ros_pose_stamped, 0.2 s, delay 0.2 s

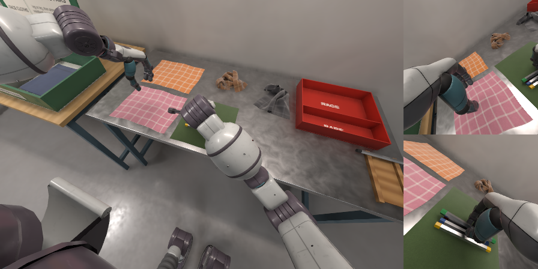R 587 188 39, 6 1 -100, 100 6 6, 9, tips 21 43 153, 29 72 154, 6 73 155. L 567 467 193, -1 0 -100, -100 0 1, 50, tips 21 -23 153, 30 -93 155, 6 -93 154. Base. Head 24 57. Camera 197 28 585, 49 22 -84, 41 -91 0
right_pose: {position: {x: 0.5872, y: 0.1880, z: 0.0392}, orientation: {x: 0.687, y: 0.726, z: 0.022, w: 0.018}}
right_gripper: {position: 0.0093}
right_thumb: {thumb_x: 0.0208, thumb_y: 0.0428, thumb_z: 0.1526}
right_index: {index_x: 0.0289, index_y: 0.0723, index_z: 0.1543}
right_middle: {middle_x: 0.0060, middle_y: 0.0726, middle_z: 0.1548}
left_pose: {position: {x: 0.5674, y: 0.4666, z: 0.1926}, orientation: {x: 0.707, y: -0.707, z: -0.001, w: 0.004}}
left_gripper: {position: 0.0501}
left_thumb: {thumb_x: 0.0212, thumb_y: -0.0228, thumb_z: 0.1531}
left_index: {index_x: 0.0297, index_y: -0.0933, index_z: 0.1547}
left_middle: {middle_x: 0.0061, middle_y: -0.0932, middle_z: 0.1544}
base: {forward: 0.0000, left: 0.0000, turn_left: 0.000}
head: {pan: 0.421, tilt: 1.001}

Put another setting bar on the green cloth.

right_pose: {position: {x: 0.5872, y: 0.1881, z: 0.0392}, orientation: {x: 0.687, y: 0.726, z: 0.022, w: 0.018}}
right_gripper: {position: 0.0121}
right_thumb: {thumb_x: 0.0208, thumb_y: 0.0418, thumb_z: 0.1526}
right_index: {index_x: 0.0289, index_y: 0.0742, index_z: 0.1547}
right_middle: {middle_x: 0.0060, middle_y: 0.0736, middle_z: 0.1548}
left_pose: {position: {x: 0.5673, y: 0.4666, z: 0.1926}, orientation: {x: 0.707, y: -0.707, z: -0.001, w: 0.004}}
left_gripper: {position: 0.0498}
left_thumb: {thumb_x: 0.0213, thumb_y: -0.0230, thumb_z: 0.1531}
left_index: {index_x: 0.0296, index_y: -0.0936, index_z: 0.1543}
left_middle: {middle_x: 0.0060, middle_y: -0.0931, middle_z: 0.1544}
head: {pan: 0.420, tilt: 1.001}
